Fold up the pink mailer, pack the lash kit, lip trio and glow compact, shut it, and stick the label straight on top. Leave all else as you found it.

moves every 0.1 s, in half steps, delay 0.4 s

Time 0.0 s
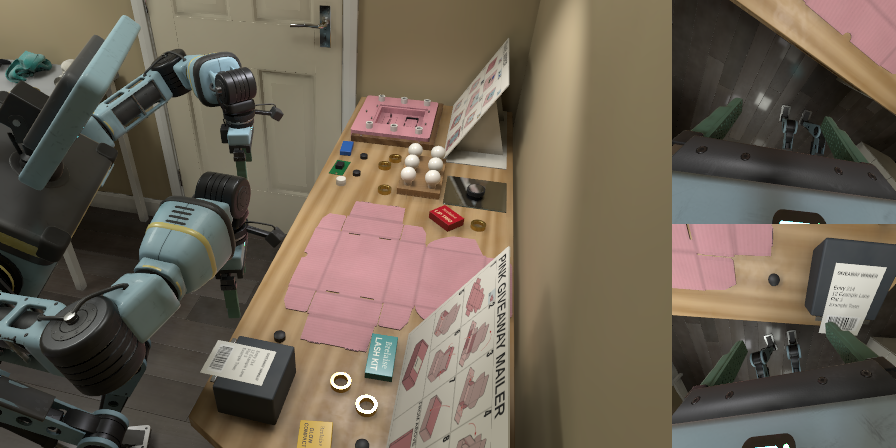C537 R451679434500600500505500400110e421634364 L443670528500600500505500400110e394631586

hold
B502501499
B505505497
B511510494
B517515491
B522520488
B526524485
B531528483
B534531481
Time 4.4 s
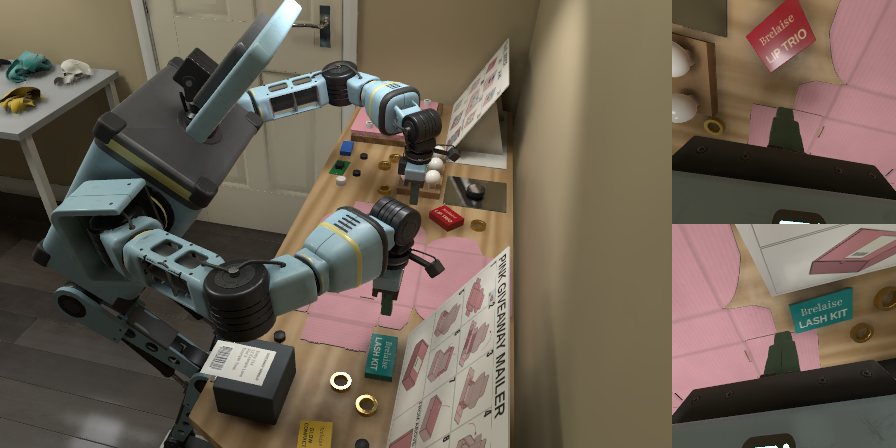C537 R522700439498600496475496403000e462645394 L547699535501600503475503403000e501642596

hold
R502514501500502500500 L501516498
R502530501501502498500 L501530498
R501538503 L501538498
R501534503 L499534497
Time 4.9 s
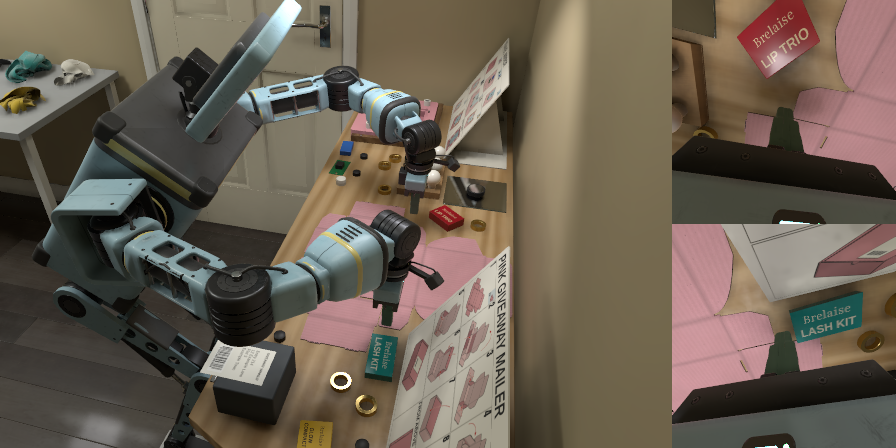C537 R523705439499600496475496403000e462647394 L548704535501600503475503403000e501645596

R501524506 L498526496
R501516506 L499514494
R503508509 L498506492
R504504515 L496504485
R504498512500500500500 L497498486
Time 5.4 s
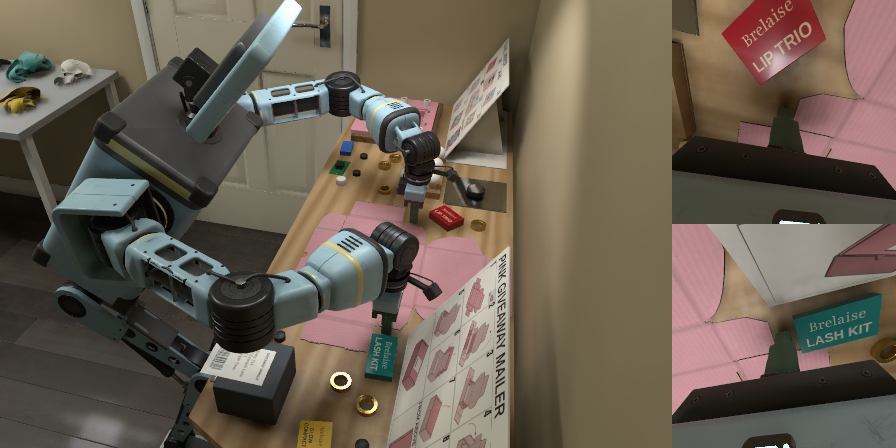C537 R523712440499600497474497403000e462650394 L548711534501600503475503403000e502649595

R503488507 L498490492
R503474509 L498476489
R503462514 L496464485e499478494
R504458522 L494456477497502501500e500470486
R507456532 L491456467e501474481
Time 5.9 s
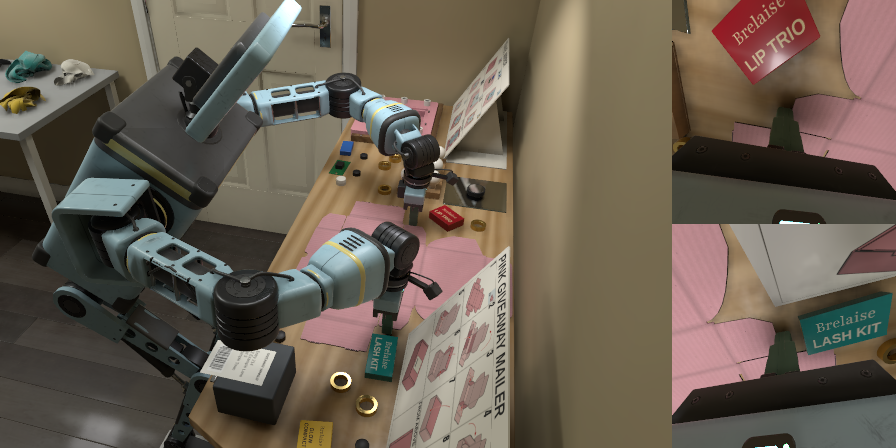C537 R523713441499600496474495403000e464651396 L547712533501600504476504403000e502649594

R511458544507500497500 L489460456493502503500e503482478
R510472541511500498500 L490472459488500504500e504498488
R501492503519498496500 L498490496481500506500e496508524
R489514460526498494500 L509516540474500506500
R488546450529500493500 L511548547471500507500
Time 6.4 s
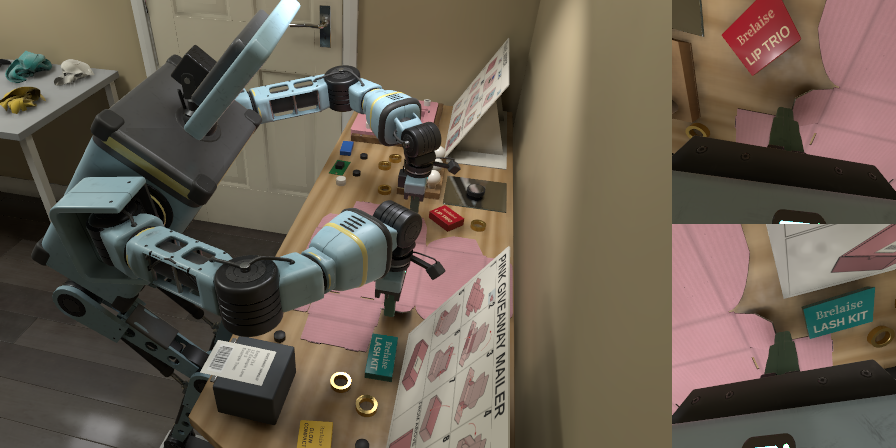C537 R524702445499600495474495404000e465646398 L546701529502600504475504403000e502644591

R492566473526500494500 L505566528474500506500
R501552498515500496500 L502552501485500504500
R507516522507500497500 L496516478494500501500
R509480533 L491480467
R508462535e518476520 L491462467
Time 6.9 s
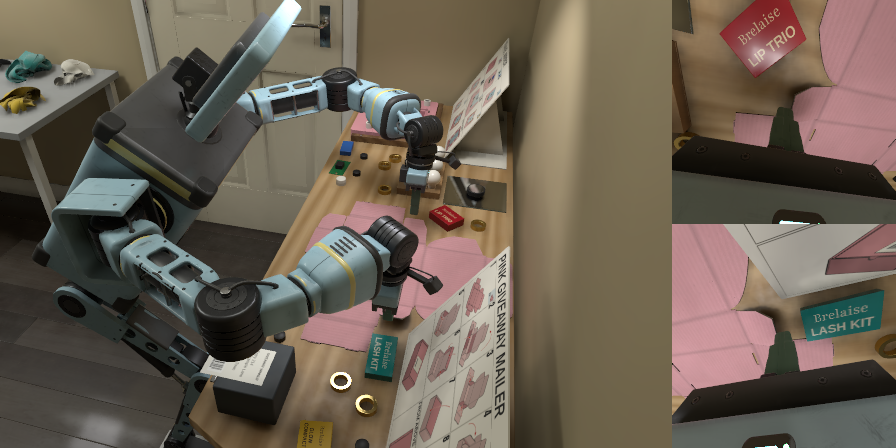C537 R523706441504599515475516405000e459650390 L547705533496599484475484404000e500648600

R510458546 L489460456
R512468550 L486468449
R515476552 L486474446
R515484556 L487484442
R516500565 L486500436
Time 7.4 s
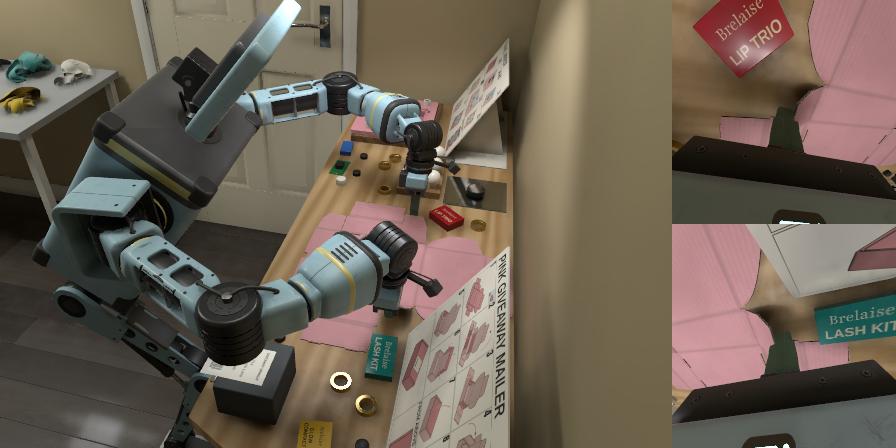C537 R525705447506598520475521405000e459653390 L546704527495598480476479405000e500650599

R517516567 L485516434e509500455
R516534562 L483534440
R511544547 L487544452
R508544530 L492542470
R505528513 L497528486
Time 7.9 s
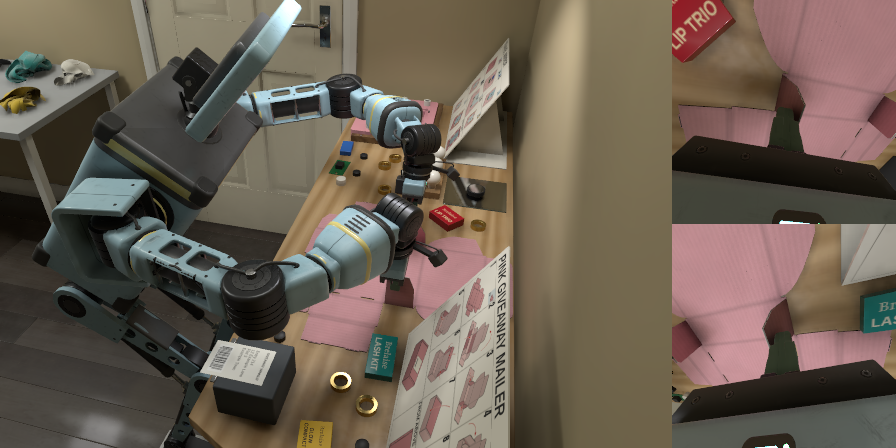C537 R529701463505598520475521405000e467650400 L542700511495598480476479405000e503648589

R499490497 L502490504
R493452483 L502454518
R480428466496500499500e482454473 L497430539504500498500
R463428455491500503500 L490426556508500498500
R439452451489500505500 L470450572508500498500
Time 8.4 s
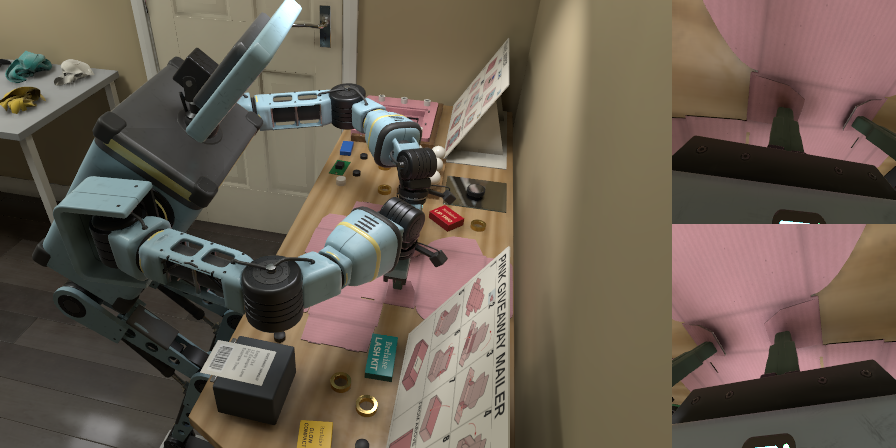C537 R531710472505598520475521405000e472655408 L539709502495598480476479405000e505652581

R418480453491500503500 L450480580511500498500e475476578
R404500460489500502500 L434502581511500498500e473482578
R398510468488500504500 L426510575513500499500
R398518475487500505500 L422516570513500499500
R398520478487500505500e463492465 L420518566513502499500
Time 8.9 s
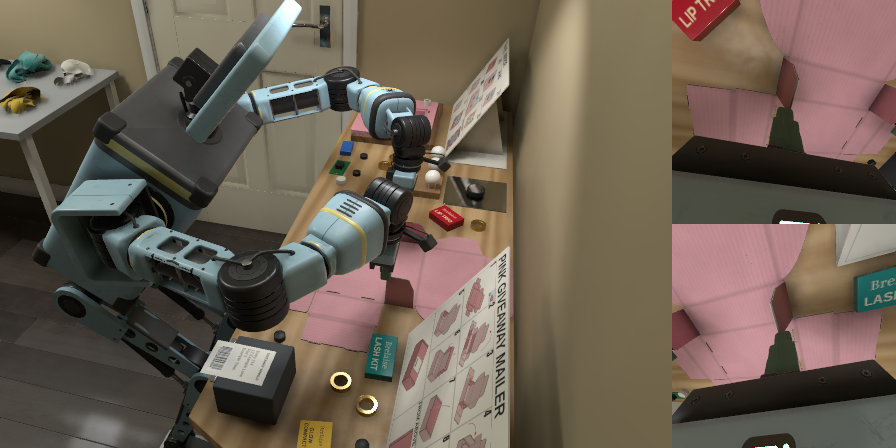C537 R521695462504599514475515404000e466645400 L535694517497599485476484404000e502644591

R397520480488500504500 L417520567513500499500
R402522480489500505500 L420522563513500499500
R413542486491500506500 L428540555511500498500
R431556491492500504500 L443554541507500500500
R461540497 L468540522e490510515
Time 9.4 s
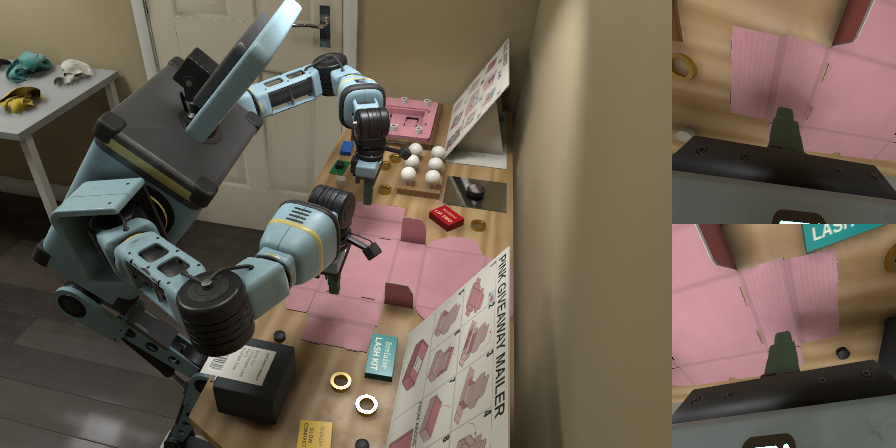C537 R494698454502600503474503403000e454644387 L515697536500600496475496403000e494641611

L488514506502500501500e497496505
R498502499 Le501498498
hold
hold
R502518501 L499520497
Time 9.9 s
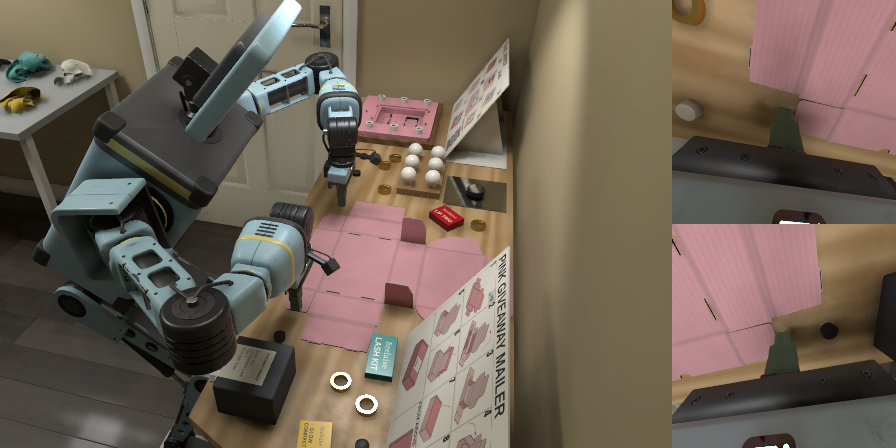C537 R476707452499600496474496403000e449647381 L501706547501600503475503403000e488645622

R500536500e503510502 L499538494
R502534501e503510499 L499534494
R502518504 L499518497
R502508511 L497508491
R503506517 L496504485
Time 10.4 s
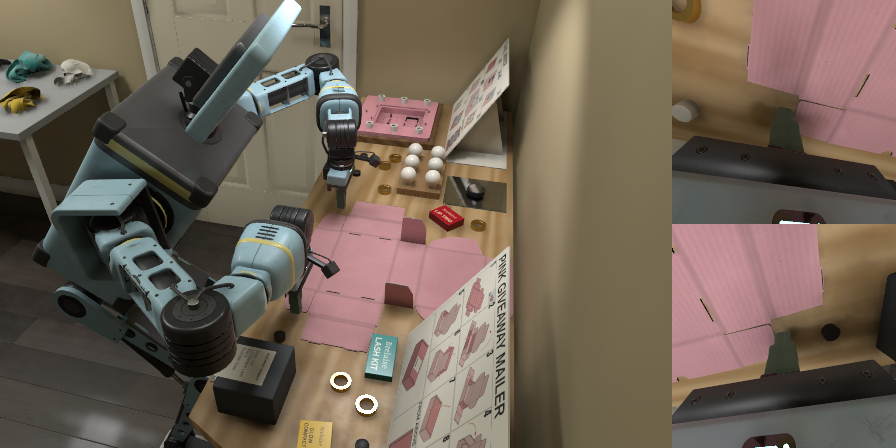C537 R476710452499600496474496403000e449648381 L501709547501600503475503403000e488645621

R503500514 L496498488
R502490508 L498488492
R502476511 L497474491
R504464515 L497464486
R506458523 L494460477
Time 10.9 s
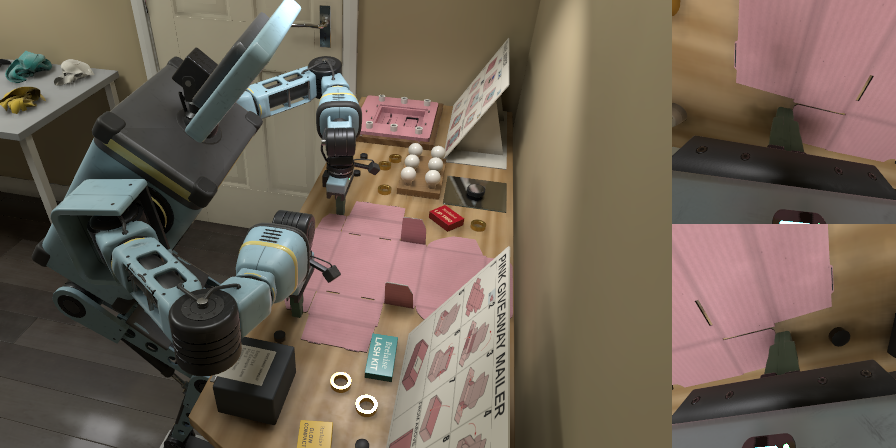C537 R476713453499600495474495404000e451649383 L500712545501600504476504403000e490647619

R507456532504498498500 L493456471
R509460543508498498500 L490460459494500501500e512474476
R510470541512498496500 L490470459489500502500e507480483
R501492503521500495500 L499492497479502505500
R490516459526500494500 L510516541473502508500
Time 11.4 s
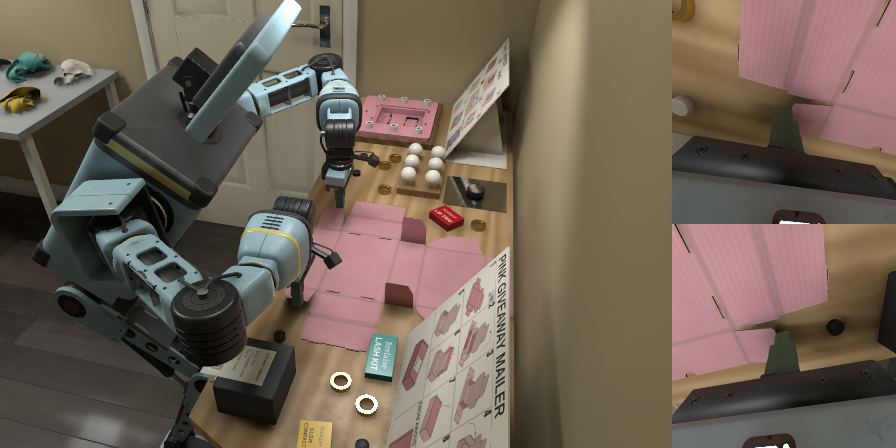C537 R477705455499600495474495404000e452646384 L500704543501600505475505403000e491644618

R489546453527500492500e406542425 L511546547471500507500
R492566473525498493500 L505566528472500505500
R500550500515500496500 L500550500
R505516521 L496516481494500501500
R508480530503500499500 L493482468
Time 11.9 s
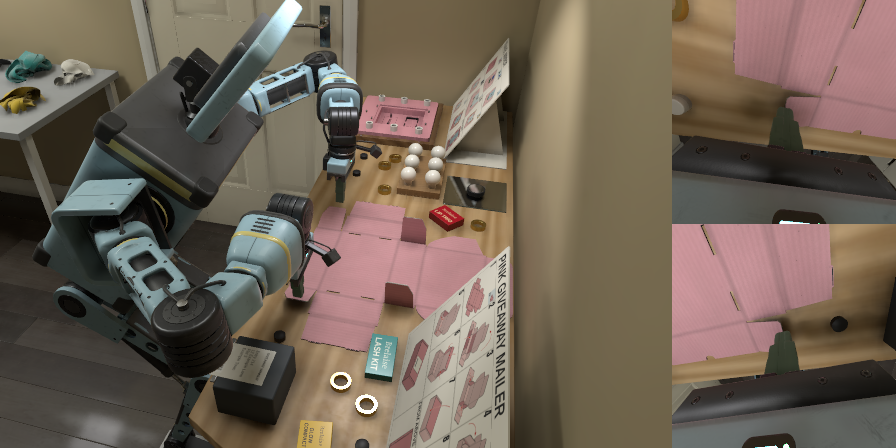C537 R477702454503599510474511404000e447647380 L500701544497599489475489404000e487644623

R509462536 L492462465
R511460544 L489460456e528472463
R512468550 L488468450
R515474552 L489474446
R516482557e551480545 L487482442
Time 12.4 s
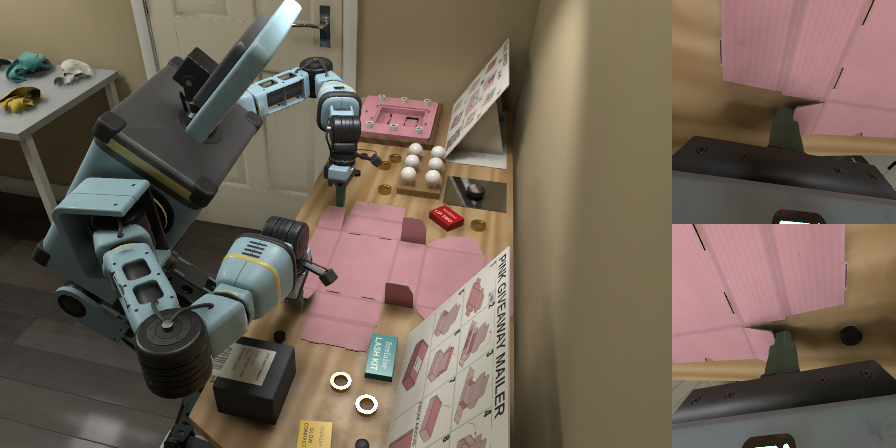C537 R477707457505598520475521405000e440652376 L499706541495598480475479405000e483650628

R517500563 L483500437
R517518567 L482518434
R515534559 L485534441
R511544547 L489544453e525514454
R507542529 L492542470e516512467
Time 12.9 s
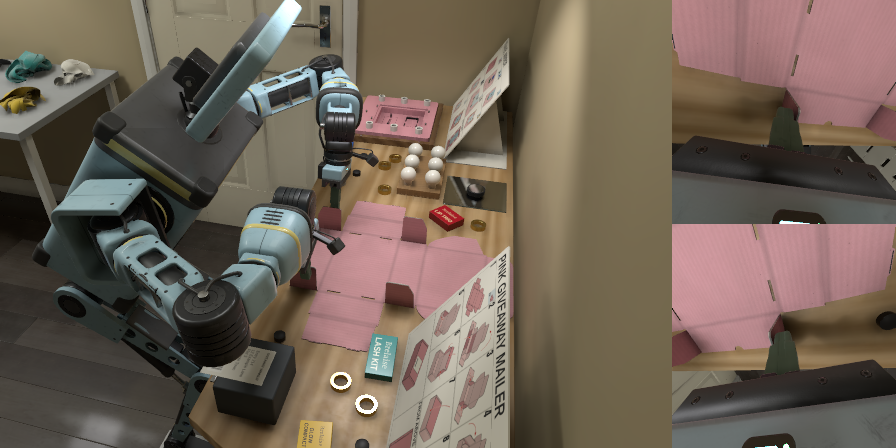C537 R481700471505598520475520405000e453647385 L496699527495598480475479405000e491645617

R503528514 L496528485
R499488497 L501490503
R497454483500500500500 L507452517500500500500
R500430461494500501500e475456473 L521430536504500498500
R506428439492500502510e465456466 L536428549508500498510
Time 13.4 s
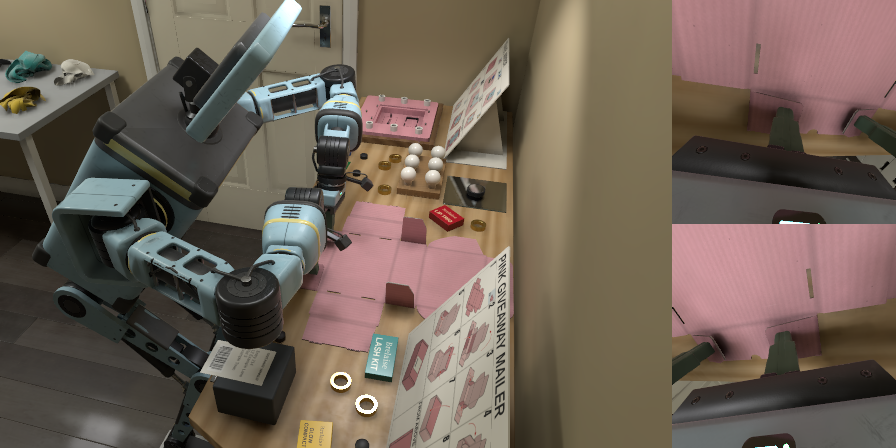C537 R484710483505598520475520405000e464651397 L492709515495598480475479405000e499647603

R521452420493500503506e454474454 L557452559508500498506
R534482405493500503514 L574482566506500499514
R539502398493500503500 L581504573506500499500
R536512399494500501525 L580514575506500499522e481512535
R530522397494500501500 L574522576506500499500e478510531
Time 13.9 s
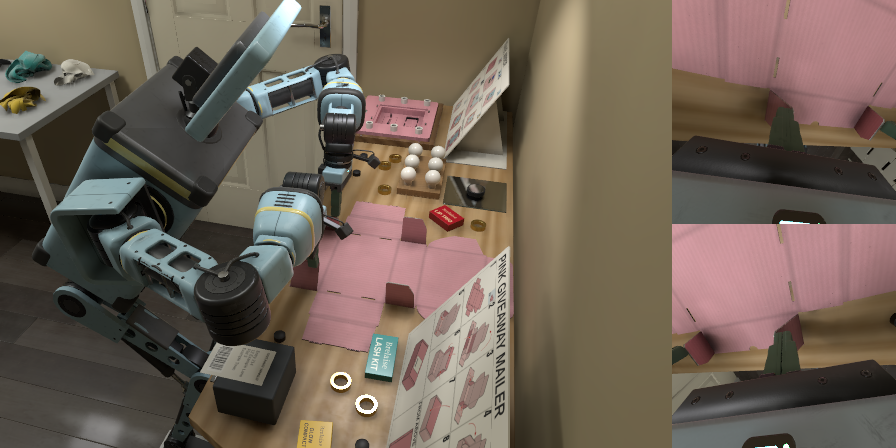C537 R485696473505599516475517405007e460644392 L498695523496598483475483405004e495641608

R523528399494500501523 L569528577507500497523
R519546416 L557546566
R516556435497500501500 L543556550
R508540464 L524540529503500499500
R504514488 L508514510
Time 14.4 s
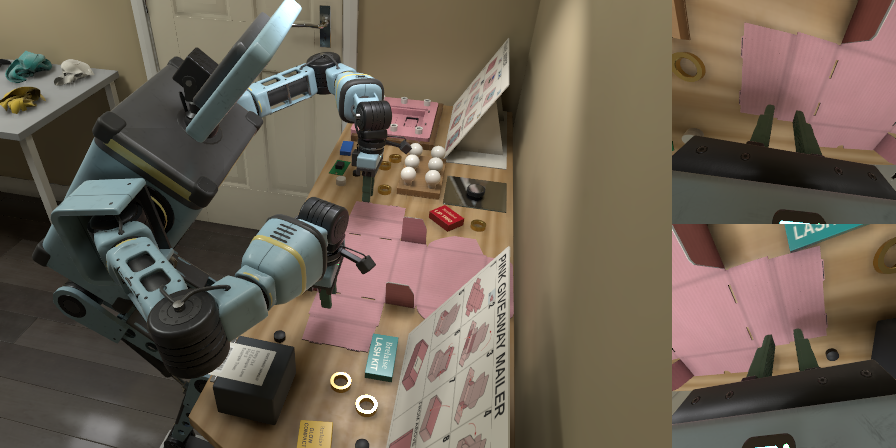C537 R494698446503599512475512404034e446646380 L519697543497599488475487404034e490644619

R500500500498500499500 L500500500
hold
R502502501 L500504500
R505518503 L501520496
R507534507 L500534493500498500500
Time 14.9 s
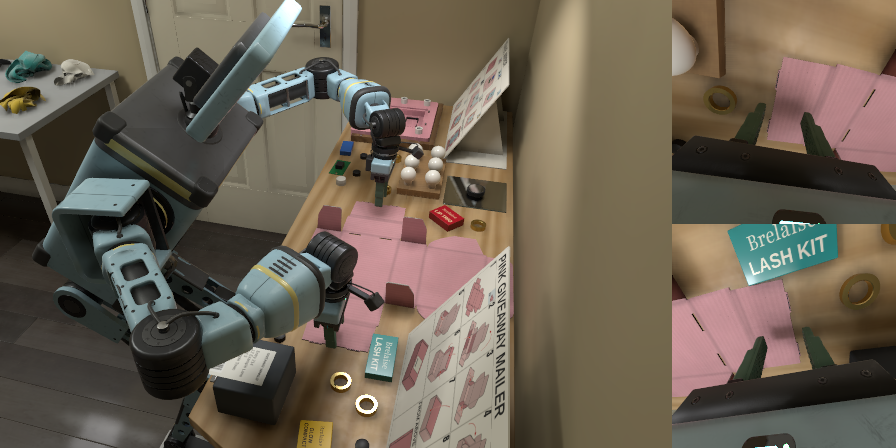C537 R497707434503599510475511404050e439652375 L527706552497599490475489404050e488649623

R506530509e512506508 L498530492
R503518509e510498507 L498518492
R504506515 L497510486
R505506521 L495508479
R505500518 L495502479
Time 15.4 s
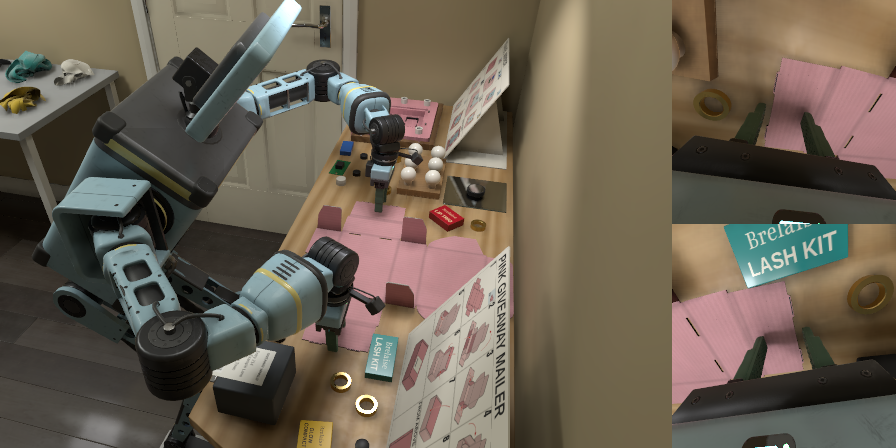C537 R498712435503599510475510404050e441653376 L527711551497599490476489404050e488650622

R503490509 L496492488
R503476509 L498478489
R503466514 L496466485
R504460522 L494460477e505476489
R506456533 L491458467
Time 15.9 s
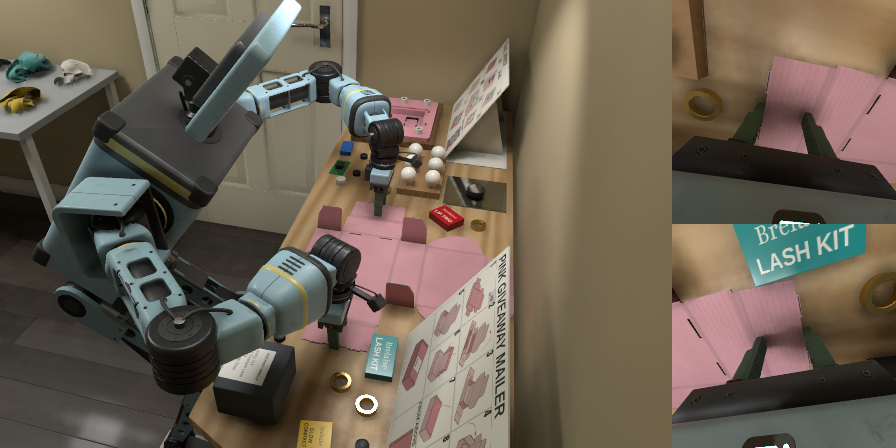C537 R498712438502600508475509404053e443653377 L527711548498600492476491403053e490650620

R509460543504498498506 L489460456496502499506
R509472543506498499500 L489472456494502501500
R501490506511500498500 L498490492488502504500
R490516462517500497510 L509516536482502505510
R488548450517500497504 L510548548482500505504
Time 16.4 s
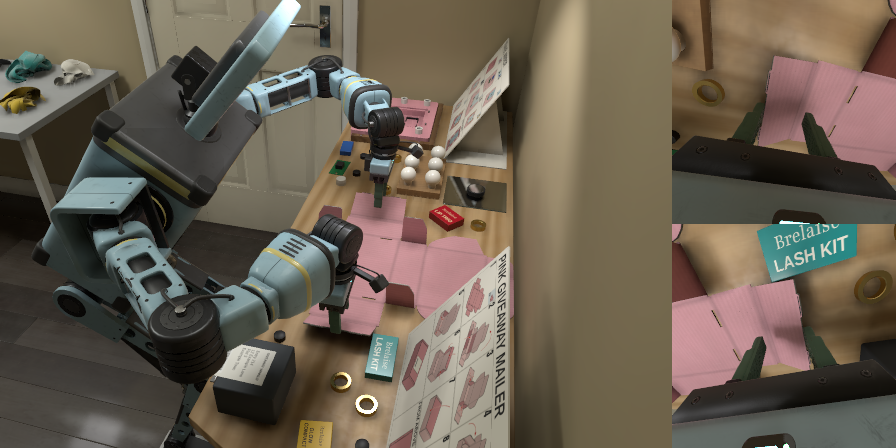C537 R499702441502600508475508404054e445649379 L526701545498600492476492403054e490646618

R491566467515500496496 L506566533486500503500
R498554499 L501554503492500502496
R506522523 L495522475
R507490529e524488514 L493490471
R507470522497500501497 L493470478503500499496e513476482
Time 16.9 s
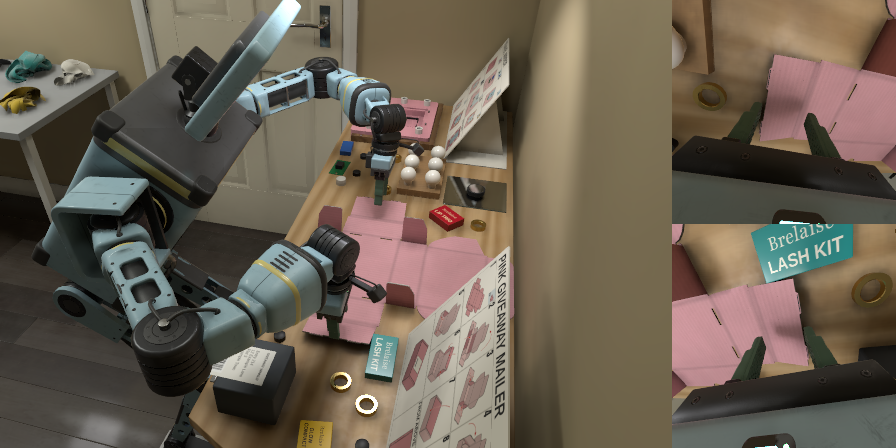C537 R498706437504598517475518405054e440651376 L527705549496598482475482405055e488648622

R507462525494500501500 L493464475506500499500e514474480
R507468529493500503487 L493468468508500498487e517480475
R506480526493500503500 L494480474508500498500e518482471
R505484521492500502482 L495484479508500498481
R504486512492500502500 L495488487508500498500
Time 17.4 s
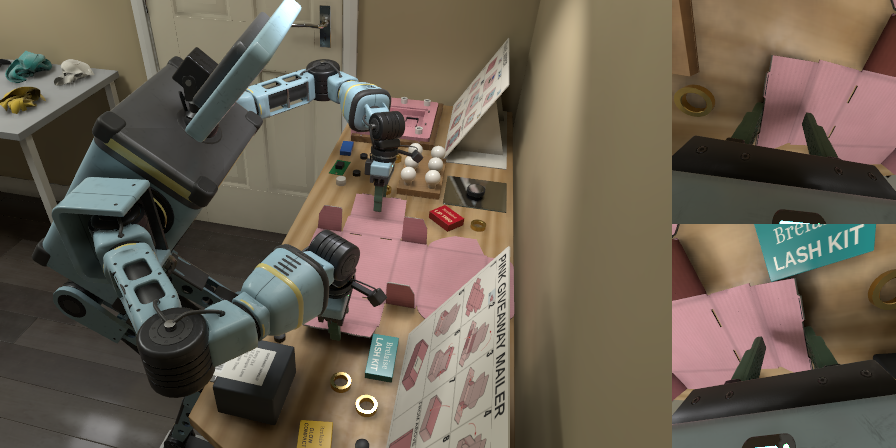C537 R499706441505598517475518405054e441652376 L526705545496598482476482405054e488650622

R501492506492500502500 L497492493508500498500
R501494503494500501500
hold
hold
R500500500500500500475 L501500498500500500476
